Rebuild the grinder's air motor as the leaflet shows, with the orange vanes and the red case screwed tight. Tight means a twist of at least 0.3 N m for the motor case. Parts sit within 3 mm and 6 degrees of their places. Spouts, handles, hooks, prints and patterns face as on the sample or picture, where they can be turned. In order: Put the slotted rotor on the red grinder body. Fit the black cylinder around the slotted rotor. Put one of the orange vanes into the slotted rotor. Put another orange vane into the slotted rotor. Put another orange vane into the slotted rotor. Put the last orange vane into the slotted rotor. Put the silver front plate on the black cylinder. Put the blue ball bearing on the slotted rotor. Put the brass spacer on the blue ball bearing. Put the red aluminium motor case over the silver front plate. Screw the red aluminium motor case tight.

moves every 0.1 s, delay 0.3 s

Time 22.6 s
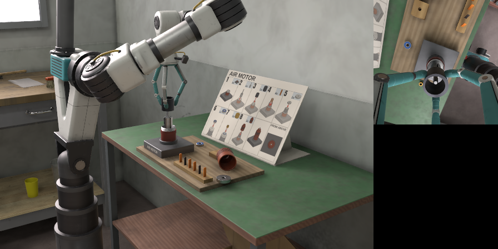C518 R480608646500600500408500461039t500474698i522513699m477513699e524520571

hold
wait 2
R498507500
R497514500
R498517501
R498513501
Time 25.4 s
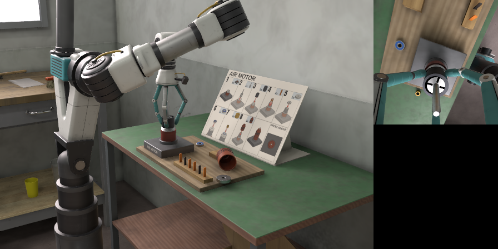C518 R480625647500600500408500461044t500471699i525514699m476515699e527527576

R499445501m498501500e490479485
R498449500e490480486
R498458500
R498475500
hold
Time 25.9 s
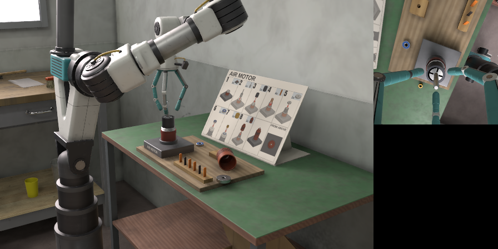C518 R480607647500600500408500461056t500466699i530517699m470518699e523519571

R499496500
hold
hold
hold
hold
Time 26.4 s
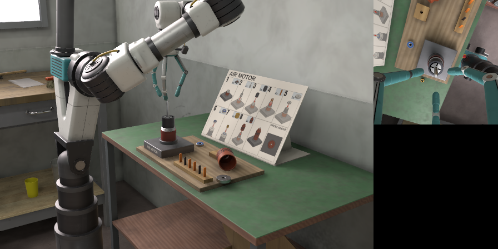C518 R480599647500600500408500461056t500466699i530517699m470518699e522516569

hold
hold
R499500501
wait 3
R498499500
hold
R501499494500499500500t500504500i496498500m504497500
R506500484t500510500i491495500m509494500
R512501469500498500500t500511500i490494500m510494500
R518502456500497500500t500510500i491495500m509495500
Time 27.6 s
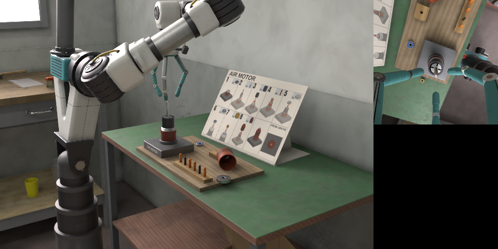C518 R480599647500600500408500461056t500466699i530517699m470518699e522517569

R523504447500497499500t500503500i495497499m505497499e505519437
R525507443500497499500i499500500m501500500e502524431
R524509442499496500500t500501500i498499500m502499500e498527430
R524512443499496500500t500508498i491495497m509495497e494531430
R524515444499496500500t500499500i500499500m500499500
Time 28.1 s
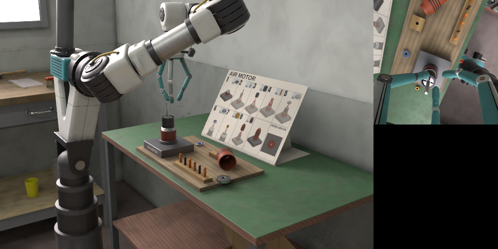C518 R488600631500600501409500458029t500479699i518510699m482510699e525523547

R524520445499496499500t500505499i493496498m507496498
R522525447499496499500t500497502i505503502m495503502
R521531450499496499500
R520536453499496500500i505503502
R519540455499496500500
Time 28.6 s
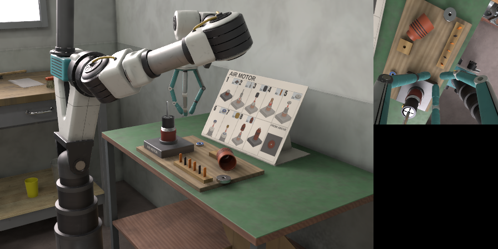C518 R499607606500600501412500452018t500482698i513507698m487507698e521539518

R517543458499497500500
R516544461500497499500
R513541467500497499500
R510534474500497499500
R506523483
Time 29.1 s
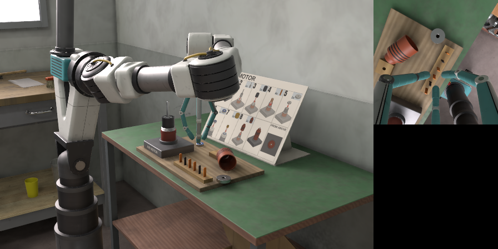C518 R509624586499600500415499447027t500480700i518510699m483510699e511558496

R503512492
hold
hold
hold
hold
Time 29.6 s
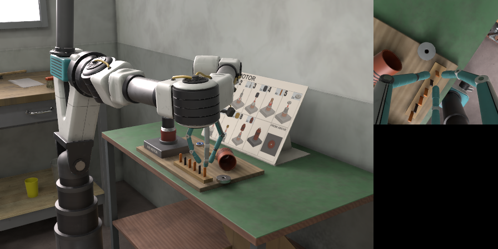C518 R513636577500600500417500445027t500480700i518510699m483510699e504564489

hold
hold
R499498501
hold
hold
R499498501
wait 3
R499504500t500501500
R499509500t500505498i494497498m505497498
R499512500t500503500i498499500m501499500
R499511500t500502500i498499500m501499500
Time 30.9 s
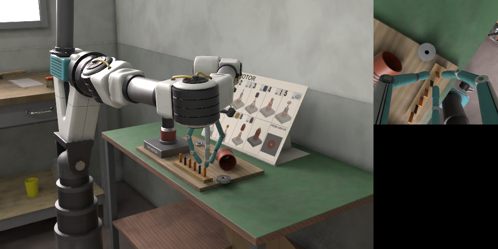C518 R513636577500600500417500445027t500480700i518510699m483510699e504564489

R499507500t500504499i495497499m505497499
Rt500501500i500499500m500500501
Rt500504499i495497499m504498499
Rt500497501i503501501m498501501
hold
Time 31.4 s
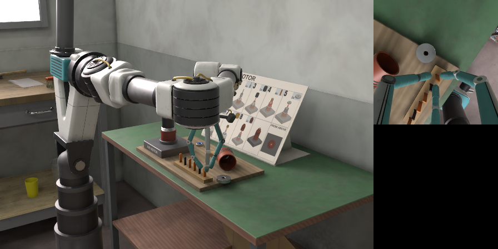C518 R513640577500600500417500445016t500486698i512507698m487507698e504565489

Rt500497501i503502501
Ri497499501m503498501
Ri497499501m503498501
hold
Ri496498500m504498500
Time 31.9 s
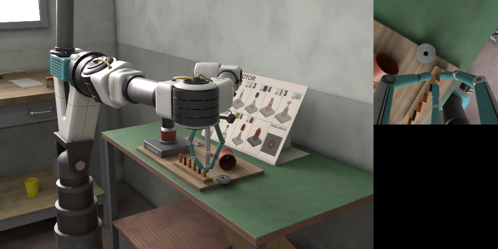C518 R513641577500600500417500445020t500483699i514508699m486508699e504565489

Ri496497500m504498500
Ri496497500m504498500
Ri497498500m503498500
Ri498499499
Ri497499499m502499499
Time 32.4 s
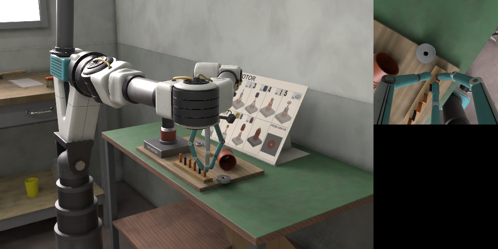C518 R513641577500600500417500445011t500483699i508505700m492504700e504565489

Ri496499498m503499498
Ri495499498m505499498
Ri494499498m506499498
Rm507500498
Ri494500499m507500499
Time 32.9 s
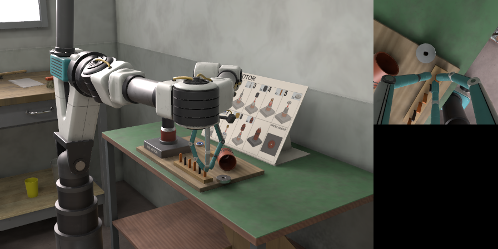C518 R513640577500600500417500445008t500483699i506503699m493503699e504565489

R498498500m506501499
R498493500
R498486501500501500500
R498475503500506500500
R497466506500512500500
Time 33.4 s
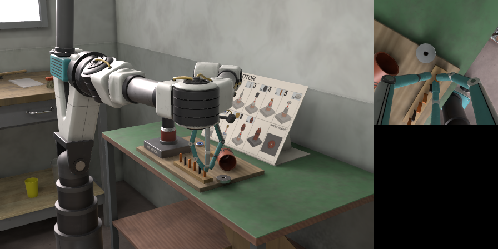C518 R513640577500600500417500445008t500483699i506504700m494504700e504565489

R492459515501521501500
R488455525501528502500
R483456536501532502500e524468528
R480459544501534502500e527460535
R477463550501534502500e527455543
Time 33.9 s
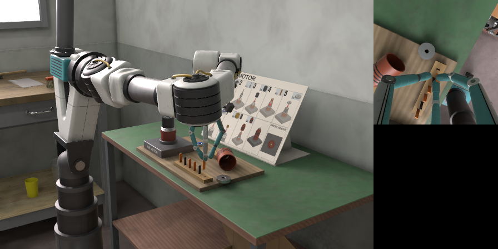C518 R512628580500600501408500460008t500483699i506504700m494504700e508561493

R475466553501534503500
R474470555501534503500
R473472557501533503500
R473474558501533503500
R473475559502533503500e509462555
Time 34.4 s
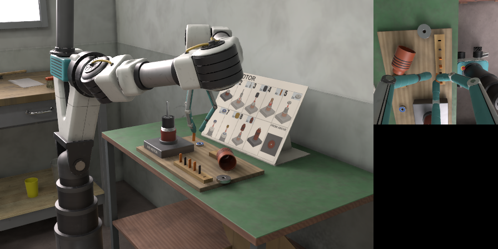C518 R504613598498600503400498503008t500483699i506504700m494504700e518545508

R473476558502533503500e503462554
R473477558501533504500e500464552
R474481555501533504500
R476488551501531504500
R482507535501524503500
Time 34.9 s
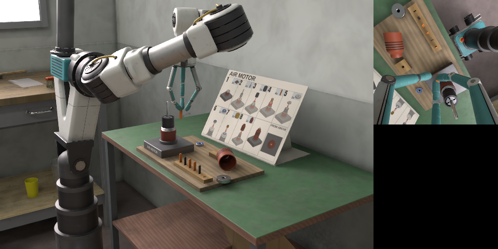C518 R491601625496600506417494555008t500483699i506504700m494504700e523523540

R489523519501515502500
R494530508
R497525504
R497515503
hold
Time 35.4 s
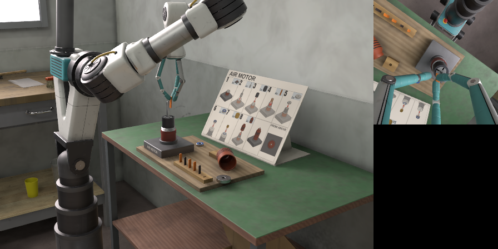C518 R483602642494600508442490581008t500483699i506504700m494504700e523518556

hold
hold
hold
hold
R499501500
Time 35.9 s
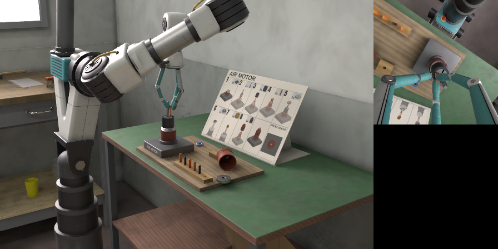C518 R483608642494599508443490581008t500483699i506504700m494504700e524519557

R499502500
hold
R498501500
R498500500
hold
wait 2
